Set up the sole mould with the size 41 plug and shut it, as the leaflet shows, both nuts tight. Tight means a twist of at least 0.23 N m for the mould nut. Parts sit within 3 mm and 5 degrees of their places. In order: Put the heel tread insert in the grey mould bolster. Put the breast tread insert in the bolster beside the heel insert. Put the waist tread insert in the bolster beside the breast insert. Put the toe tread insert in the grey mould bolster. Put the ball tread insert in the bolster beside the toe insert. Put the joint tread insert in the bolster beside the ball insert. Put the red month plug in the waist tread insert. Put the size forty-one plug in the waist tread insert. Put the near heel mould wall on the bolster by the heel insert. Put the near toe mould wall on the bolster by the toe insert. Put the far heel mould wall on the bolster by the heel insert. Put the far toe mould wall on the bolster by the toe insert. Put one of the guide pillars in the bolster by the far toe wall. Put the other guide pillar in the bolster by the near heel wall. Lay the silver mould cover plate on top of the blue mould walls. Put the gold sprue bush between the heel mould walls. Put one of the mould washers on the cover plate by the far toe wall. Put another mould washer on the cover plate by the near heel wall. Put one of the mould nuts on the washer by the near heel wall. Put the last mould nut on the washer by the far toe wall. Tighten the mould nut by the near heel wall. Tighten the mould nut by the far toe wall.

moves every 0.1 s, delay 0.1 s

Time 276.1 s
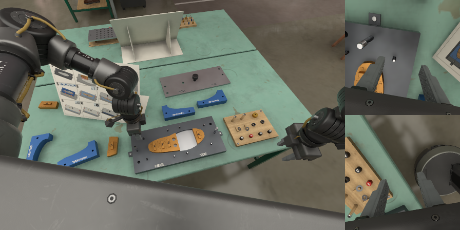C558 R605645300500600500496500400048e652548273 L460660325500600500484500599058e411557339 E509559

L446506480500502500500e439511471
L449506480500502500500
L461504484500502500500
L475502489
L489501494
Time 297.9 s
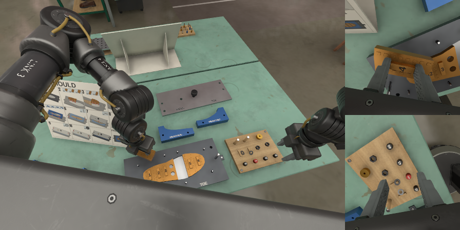C558 R605645300500600500496500400048e652548273 L476653300499600500587500451039e442558342 E509559

L555512484500538499500e561513490
L554511484500538499500e556512487
L551511484500536499500e552511484
L547510486500533500500e546508484
L536507489500525500500e534504487
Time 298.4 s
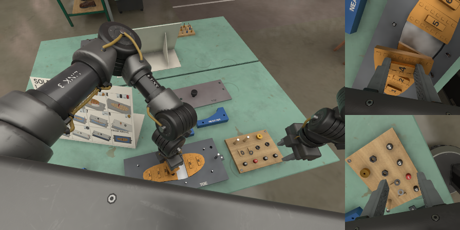C558 R605645300500600500496500400048e651548273 L502659292499600500541500409039e470564336 E509559

L524504493500517499500
L511502497500508499500
hold
hold
L499499500500500500500
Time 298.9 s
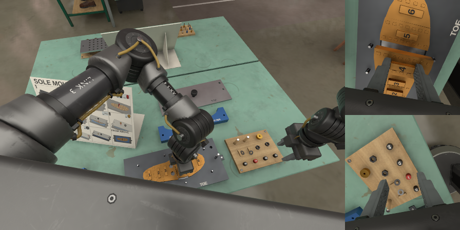C558 R605645300500600500496500400048e652548273 L509660290500600500526500403039e476565334 E509559

L500499500
L501503501502500501500
L501510502505500501500
L501515501506500501500
L500515500
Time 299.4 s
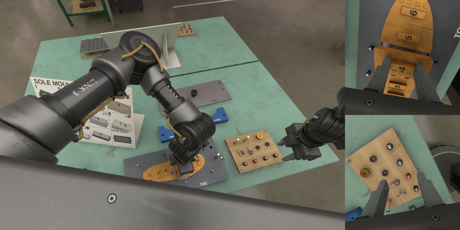C558 R605645300500600500496500400048e651548273 L509664291499600505526505404039e479567332 E509559

L499511500
L499505500
hold
hold
hold
L500503500
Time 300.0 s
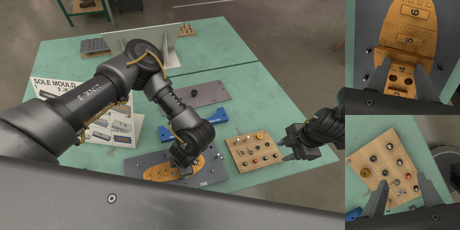C558 R605645300500600500496500400048e652548273 L509667291498600506526506404039e479570331 E509559

L500506500
L500505498
L501502497
L501501497498500500500
L500501498497500499500
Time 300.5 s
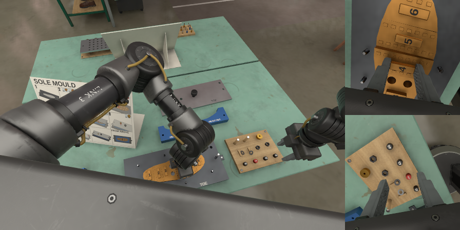C558 R605645300500600500496500400048e652548273 L510669290498600506526506404039e479572330 E509559

L500501500496500499500
L499501500496500499500
L499502501
L500502501
L500501501500500500500
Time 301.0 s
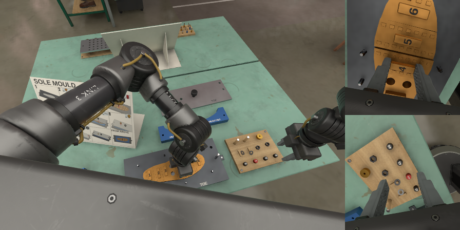C558 R605645300500600500496500400048e652548273 L510670290500600500526500403039e475573332 E509559

hold
hold
L500501500500500500510
L500500500500500500509
hold
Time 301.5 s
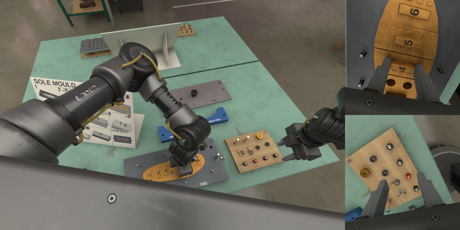C558 R605645300500600500496500400048e652548273 L510670291499600500526500403046e475573332 E509559

hold
hold
hold
L499500500
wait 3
L500493500
L500486500
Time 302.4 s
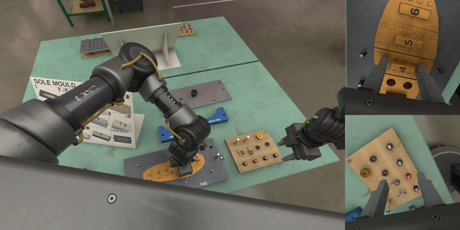C558 R605645300500600500496500400048e651548273 L509670291499600500526500403048e475573332 E509559

L500482500
L500484500
L500490500
hold
L500499500
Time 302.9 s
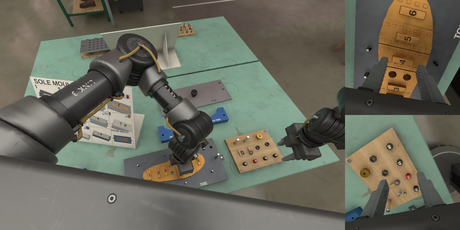C558 R605645300500600500496500400048e651548273 L509663291500600500526500403048e475568333 E509559

hold
hold
L499500500 B496500504
B485500517
B470499535
R497498497 B456498551
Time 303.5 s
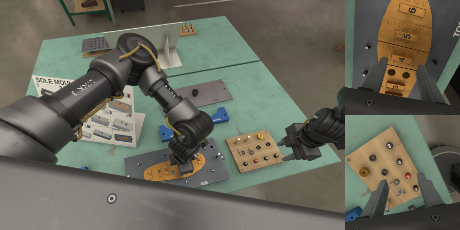C558 R605646299500600499496499400048e649548272 L509663290499600499526500403048e472567329 E509558

B448497560
R497497497 B444497563
R500499500 B447497560
B455498551
B469499536
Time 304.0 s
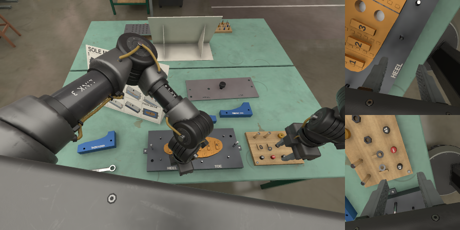C558 R605645301500600500496500400048e651548275 L510663291500600500526500403048e474568332 E509559

R502502502 B484499518
hold
R502502502
hold
hold
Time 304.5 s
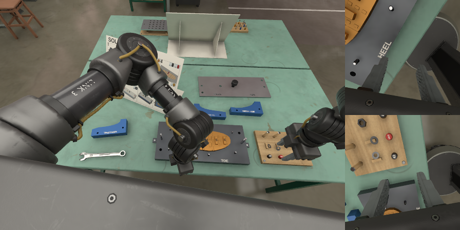C558 R605645300500600500496500400048e651548272 L509663290499600500526500403048e475568333 E509559

hold
hold
hold
hold
hold
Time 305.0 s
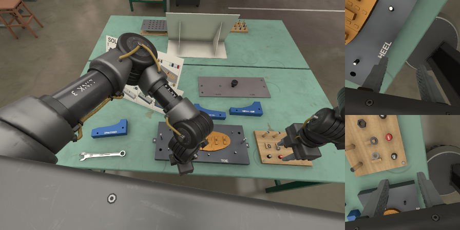C558 R605645300500600500496500400048e652548273 L509663291499600500526500403048e476568333 E509559

hold
R503504500500500500480 L493496503 B500500500
R508510502 L486493508
R516520503 L474488516
R522527505 L464485522
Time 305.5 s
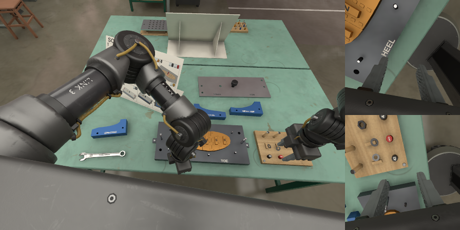C558 R608648300500600500496500400037e652550271 L506661293500600500526500403048e470565336 E509559

R526531505 L456484527
R526530505 L453486528
R520524503 L451488529
R513515502 L452488529500500500500
R506507501 L451488529e433480503
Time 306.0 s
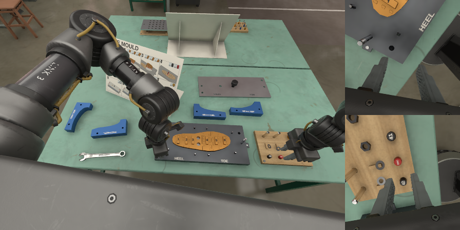C558 R619662303500600499496499400028e653557268 L483654306500600500526500403048e440556343 E509559

L452489528
R500500500 L452489528
L452488529
L453488529
L456489527
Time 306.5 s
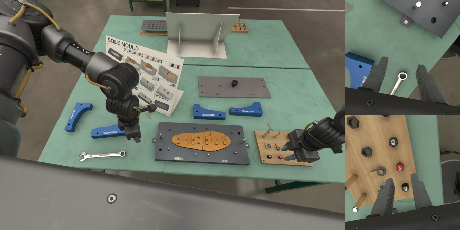C558 R620663303500600500496500400028e654557267 L459648320500600500526500403048e407548338 E509559

L466492520
L478495513e476491489
L489497507
hold
L500500500500500500500
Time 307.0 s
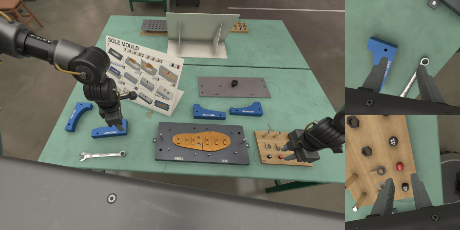C558 R620663303500600500496500400028e654557267 L447645328500600500526500403048e395545332 E509559

hold
hold
hold
R502505500
R505511501
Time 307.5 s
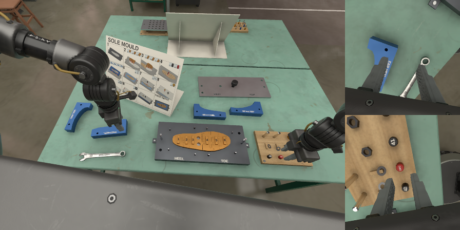C558 R620663303500600500496500400028e654557267 L446645328500600500526500403048e394545332 E509559

R506519501
R506523501
R503520501e497508505
R501514501501500500500e497505505
R500507500
